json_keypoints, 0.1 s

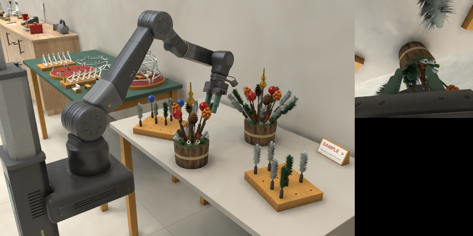R 607 -8 192, -47 -19 -86, -4 -97 23, 48. Base. Camera -312 -1103 756, 52 76 -39, 82 -57 -3
{"arm": {"points": [664.1, 14.0, 295.2, 609.0, 24.5, 183.9, 606.0, -41.1, 199.7]}, "base": [0.0, 0.0, 0.000]}

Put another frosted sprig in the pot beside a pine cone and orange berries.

{"arm": {"points": [664.5, 14.1, 295.3, 609.1, 24.7, 184.1, 606.2, -41.0, 199.9]}, "base": [-0.2, 0.1, 0.000]}
